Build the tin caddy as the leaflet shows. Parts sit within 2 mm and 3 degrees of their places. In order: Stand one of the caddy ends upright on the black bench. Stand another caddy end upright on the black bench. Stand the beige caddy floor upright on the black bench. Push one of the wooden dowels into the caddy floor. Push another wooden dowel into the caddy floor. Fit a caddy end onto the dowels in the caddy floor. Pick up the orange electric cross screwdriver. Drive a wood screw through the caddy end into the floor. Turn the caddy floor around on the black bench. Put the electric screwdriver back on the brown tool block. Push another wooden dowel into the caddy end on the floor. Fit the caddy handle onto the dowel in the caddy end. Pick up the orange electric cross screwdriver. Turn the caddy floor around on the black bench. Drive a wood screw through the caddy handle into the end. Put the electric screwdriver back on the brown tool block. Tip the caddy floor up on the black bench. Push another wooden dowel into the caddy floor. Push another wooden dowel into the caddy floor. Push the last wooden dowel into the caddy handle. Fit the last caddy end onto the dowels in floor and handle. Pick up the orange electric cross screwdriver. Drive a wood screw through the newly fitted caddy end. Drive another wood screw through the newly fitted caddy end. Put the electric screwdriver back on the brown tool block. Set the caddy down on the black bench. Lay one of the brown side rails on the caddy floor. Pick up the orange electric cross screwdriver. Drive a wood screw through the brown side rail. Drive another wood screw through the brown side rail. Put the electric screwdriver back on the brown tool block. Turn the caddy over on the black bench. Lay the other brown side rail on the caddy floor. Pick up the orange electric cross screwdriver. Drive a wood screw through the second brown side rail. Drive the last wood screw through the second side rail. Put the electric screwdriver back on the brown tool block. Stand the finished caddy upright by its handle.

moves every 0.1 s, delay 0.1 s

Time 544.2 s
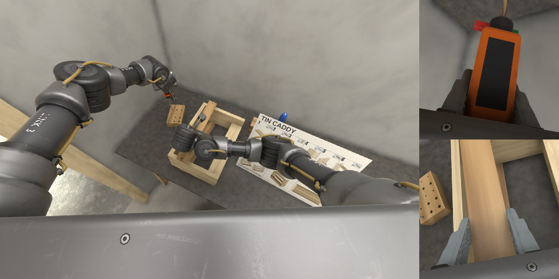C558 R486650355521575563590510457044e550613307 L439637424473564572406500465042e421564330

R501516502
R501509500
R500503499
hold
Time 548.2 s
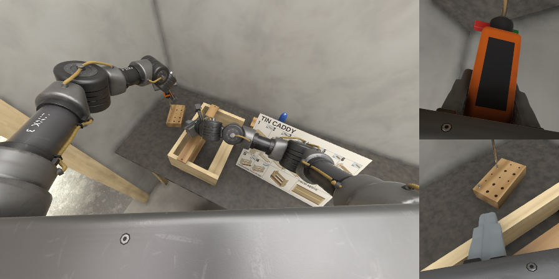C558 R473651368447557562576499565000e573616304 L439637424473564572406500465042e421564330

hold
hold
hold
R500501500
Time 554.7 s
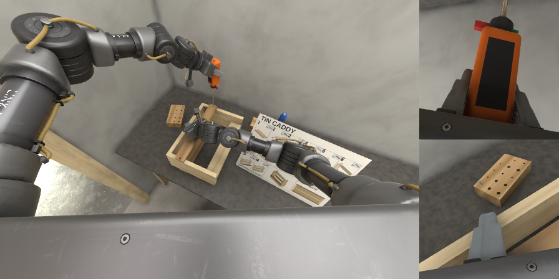C558 R470656370446556562576500566000e571617304 L510605404562564545441500581042e422543332

L501506501
L500506501
L500504500
hold
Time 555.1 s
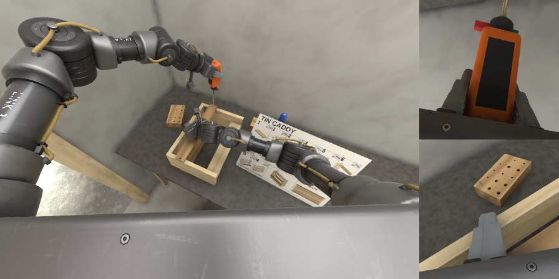C558 R470656370446556562576500566000e570617304 L510608404562564545441500581042e423544332

L500501500
hold
hold
hold
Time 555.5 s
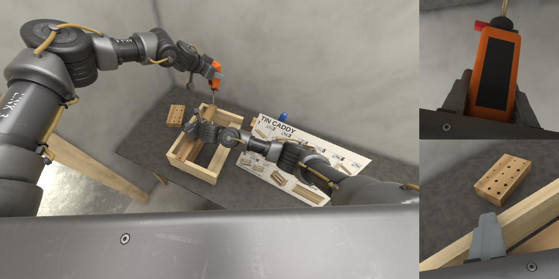C558 R470656370446556562576500566000e571617304 L510608404562564545441500581042e423545332

L499502500
L499504500
L499504500
L500502501
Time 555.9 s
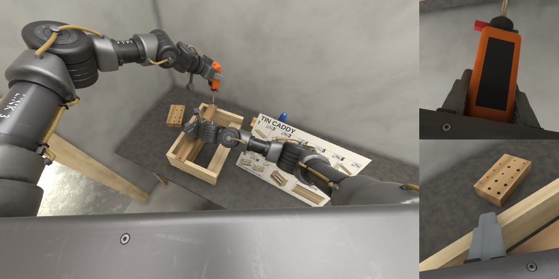C558 R470656370446556562576500566000e571617304 L510610404562564545441500581042e423546332

hold
L500500500
hold
L499500500
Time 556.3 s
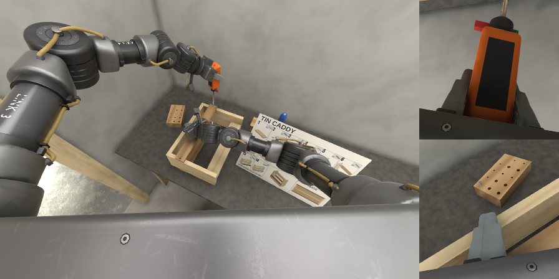C558 R470656370446556562576500566000e570617304 L510610405562564545441500581042e423546332

L500501500
hold
L500501500
hold
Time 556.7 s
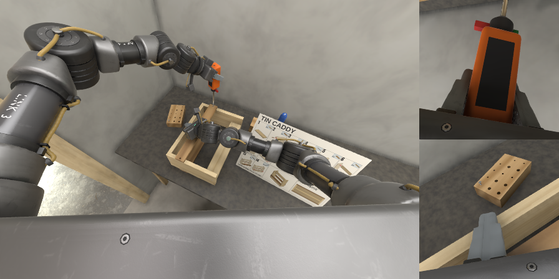C558 R470656370446556562576500566000e571617304 L510610405562564545441500581042e423546332

hold
L500502500
hold
L500503501
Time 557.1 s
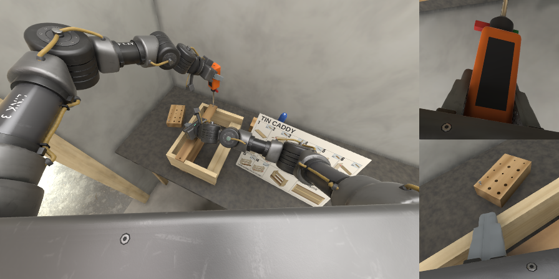C558 R470656370446556562576500566000e571617304 L510610405562564545441500581042e423546332

hold
hold
L500504501
hold
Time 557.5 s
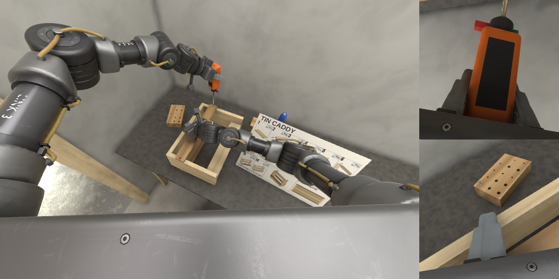C558 R470656370446556562576500566000e570617304 L510610405562564545441500581042e423546332

L499505500500500501500
L500505500
hold
L500506501
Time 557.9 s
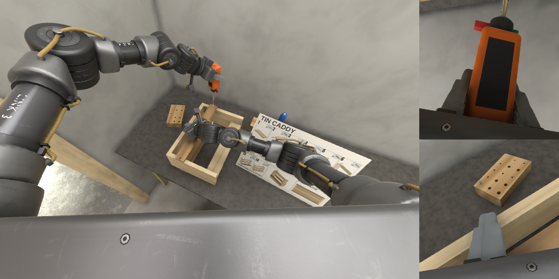C558 R470656370446556562576500566000e571617304 L510610405562564546441499581042e423546333

hold
hold
L500507501
hold
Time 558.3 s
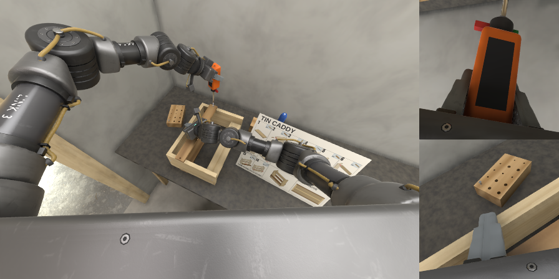C558 R470656370446556562576500566000e571617304 L510610405562564546441499581042e423546333

hold
hold
hold
hold
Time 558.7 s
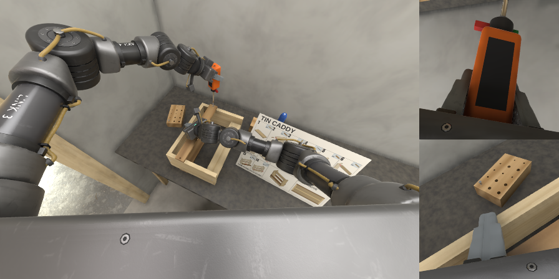C558 R470656370446556562576500566000e571617304 L510611405562564546441499581042e424546333

hold
hold
hold
L500507501
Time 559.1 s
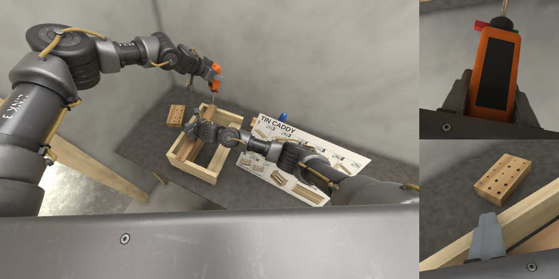C558 R470656370446556562576500566000e571617304 L510611405562564546441499581042e424547333

hold
hold
L500507500
hold
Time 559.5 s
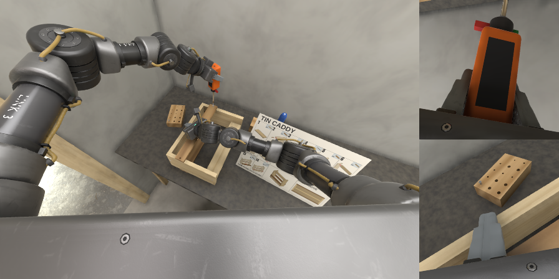C558 R470656370446556562576500566000e571617304 L510611405562564546441499581042e424547333

L500508501
hold
hold
L500508501
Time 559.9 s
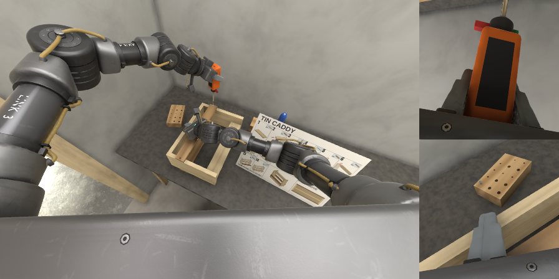C558 R470656370446556562576500566000e571617305 L510611405562564546441499581042e424547333

hold
hold
hold
hold
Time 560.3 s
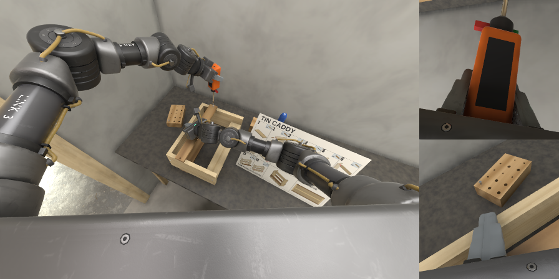C558 R470656370446556562576500566000e571617304 L510611405562564546441499581042e424547333

hold
hold
L500508500
hold
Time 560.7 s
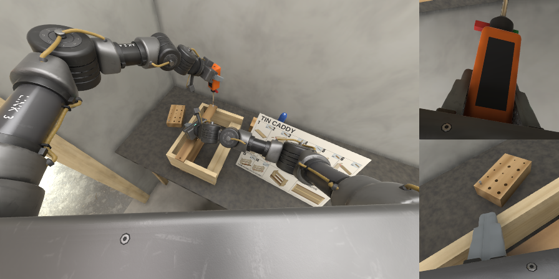C558 R470656370446556562576500566000e571617304 L510611405562564546441499581042e424547333

hold
L500508501
hold
L500509501
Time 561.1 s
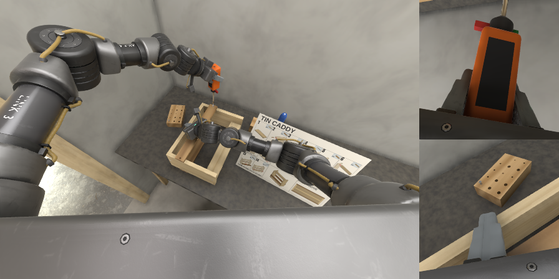C558 R470656370446556562576500566000e571617304 L510611405562564546441499581042e424547333

hold
hold
hold
L500509501
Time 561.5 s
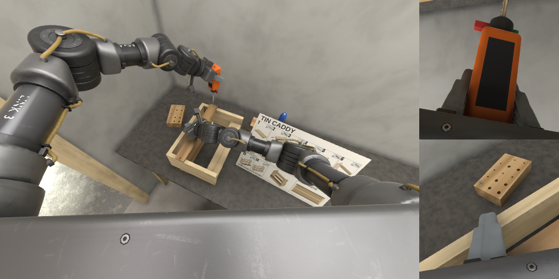C558 R470656370446556562576500566000e571617305 L510611405562564546441499581042e424547333

hold
hold
L500510501
hold
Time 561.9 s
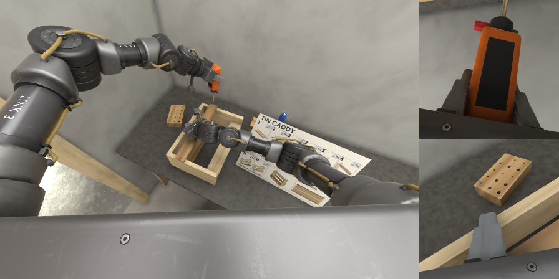C558 R470656370446556562576500566000e571617305 L510612405562564546441499580042e424547333

hold
L500510501
hold
L500510501
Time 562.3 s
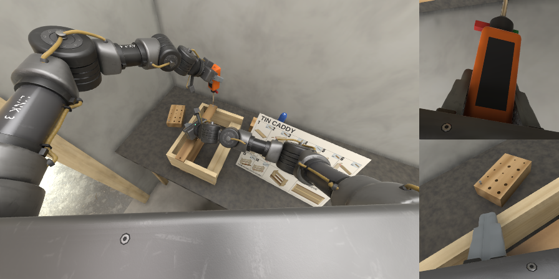C558 R470656370446556562576500566000e571618305 L510612405562564546441499580042e424548333

hold
L500510501
L500511501
hold
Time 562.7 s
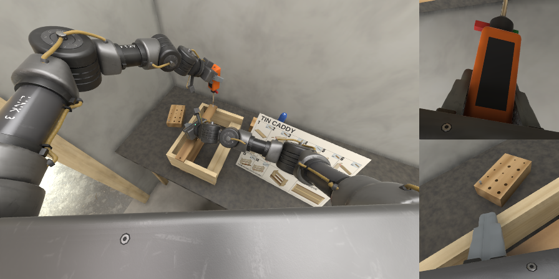C558 R470656370446556562576500566000e571618305 L510612405562564546441499580042e424548333

hold
L500511501
hold
L500511501
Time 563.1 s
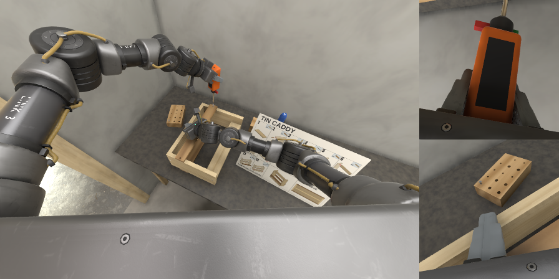C558 R470656370446556562576500566000e571618305 L510612405562564546441499580042e424548333

hold
L500511501
L500512501
hold
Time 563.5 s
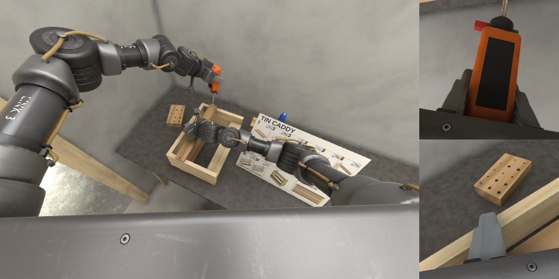C558 R470656370446556562576500566000e571618305 L510612405562564546440499580042e424548333

hold
hold
L500512501
hold
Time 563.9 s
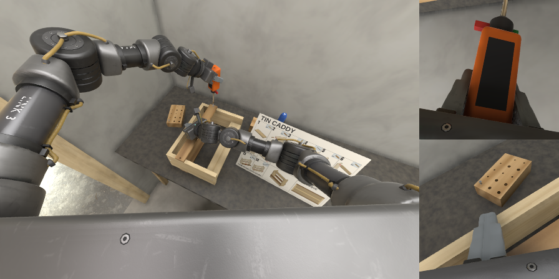C558 R470656370446556562576500566000e571618305 L510613405562564546440499580042e424548333

L500512501
hold
L500512501
hold
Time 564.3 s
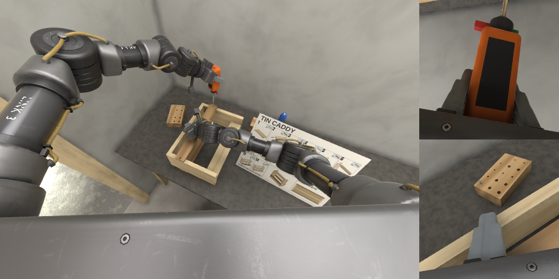C558 R470656370446556562576500566000e571618305 L510613405562564546440499580042e424548333

L500513501
hold
hold
L500513501
